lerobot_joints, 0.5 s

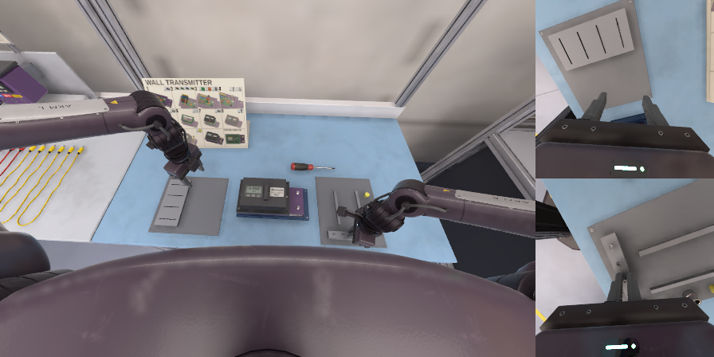R joints 82 78 -126 127 -53 -26 -122, 265 -300 38, 0 0 -100, 95 -31 0, 8. L joints 103 53 -122 107 -67 1 27, 447 264 135, 0 0 -100, 91 -41 0, 64. Torso joints 864. Base. Head 0 60. Camera 122 0 692, 49 0 -87, 0 -100 0
{"right_j1.pos": 82.4, "right_j2.pos": 78.3, "right_j3.pos": -126.2, "right_j4.pos": 126.9, "right_j5.pos": -53.4, "right_j6.pos": -25.9, "right_j7.pos": -121.5, "right_grip.pos": 7, "left_j1.pos": 102.8, "left_j2.pos": 53.3, "left_j3.pos": -122.1, "left_j4.pos": 106.7, "left_j5.pos": -66.7, "left_j6.pos": 1.2, "left_j7.pos": 27.3, "left_grip.pos": 58, "t1.pos": 863.9, "forward.pos": 0.0, "left.pos": 0.0, "turn_left.pos": 0.0, "pan.pos": 0.1, "tilt.pos": 60.2}

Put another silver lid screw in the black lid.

{"right_j1.pos": 89.7, "right_j2.pos": 82.3, "right_j3.pos": -119.0, "right_j4.pos": 135.6, "right_j5.pos": -68.6, "right_j6.pos": -20.6, "right_j7.pos": -112.5, "right_grip.pos": 0, "left_j1.pos": 102.8, "left_j2.pos": 53.3, "left_j3.pos": -122.1, "left_j4.pos": 106.6, "left_j5.pos": -66.7, "left_j6.pos": 1.2, "left_j7.pos": 27.2, "left_grip.pos": 58, "t1.pos": 863.9, "forward.pos": 0.0, "left.pos": 0.0, "turn_left.pos": 0.0, "pan.pos": 0.1, "tilt.pos": 60.2}
